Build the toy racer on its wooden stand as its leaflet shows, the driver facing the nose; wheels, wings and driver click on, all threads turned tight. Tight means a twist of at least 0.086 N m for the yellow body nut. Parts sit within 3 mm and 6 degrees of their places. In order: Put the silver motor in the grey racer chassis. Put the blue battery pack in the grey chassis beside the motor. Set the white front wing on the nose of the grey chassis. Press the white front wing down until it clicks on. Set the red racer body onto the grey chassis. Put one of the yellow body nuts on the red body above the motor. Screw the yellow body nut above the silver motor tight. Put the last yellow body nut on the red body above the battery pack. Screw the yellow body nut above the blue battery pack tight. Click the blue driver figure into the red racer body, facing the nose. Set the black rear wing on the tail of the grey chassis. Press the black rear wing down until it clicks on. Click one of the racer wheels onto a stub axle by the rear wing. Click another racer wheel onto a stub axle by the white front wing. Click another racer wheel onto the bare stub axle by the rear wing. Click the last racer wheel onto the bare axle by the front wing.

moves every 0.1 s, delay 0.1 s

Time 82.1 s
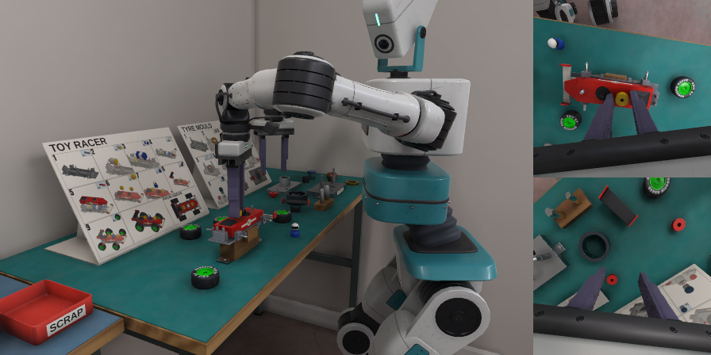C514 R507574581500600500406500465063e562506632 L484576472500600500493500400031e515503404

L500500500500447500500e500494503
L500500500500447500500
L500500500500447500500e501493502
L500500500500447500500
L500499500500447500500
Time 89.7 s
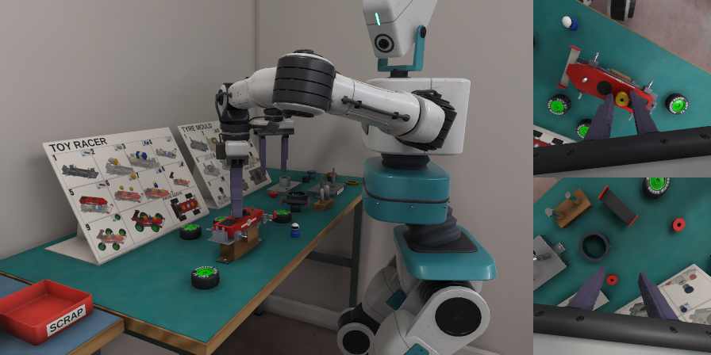C514 R507574581500600500406500465063e562506632 L484576472500600500523500403031e515501404

L500500500500447500500
L500500500500447500500e501494501
L500500500500447500500
L500500500500447500500
L500500500500447500500e501494501
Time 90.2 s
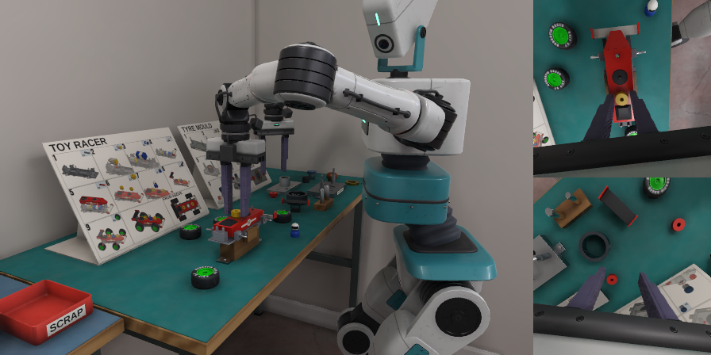C514 R507574581500600500406500465063e562506632 L484576472500600500595500469031e515499405

L500500500500447500500
L501500501500447500500e501493502
L501500500500447500500
L500500500500447500500e502493501
L499500500500447500500
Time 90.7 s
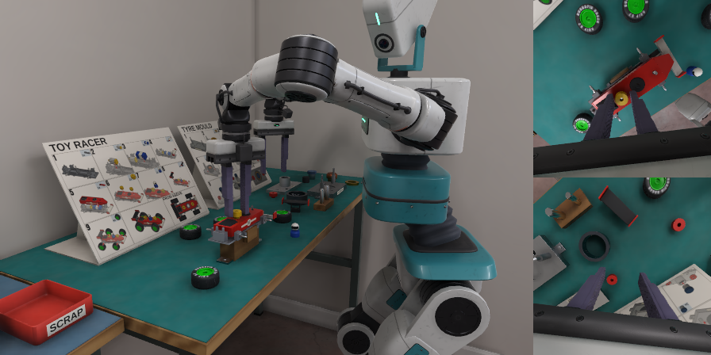C514 R507574581500600500406500465063e562505632 L484576472500600500577500564031e516496406

L499500500500447500500
L500500500501447500500e502493502
L501500500501447500500
L500499500500448500500e502492503
L500500500500448499500
